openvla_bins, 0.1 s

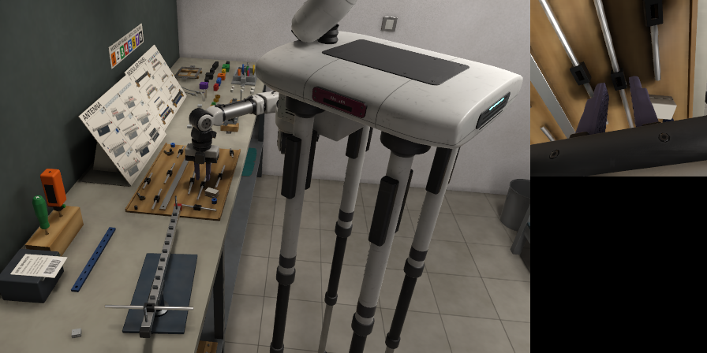R -224 0 1616, -5 85 53, 99 9 -6, 26. Base. Camera 917, 4 -85 -53

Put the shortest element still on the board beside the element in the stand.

128 129 128 128 128 128 60 128 128 128
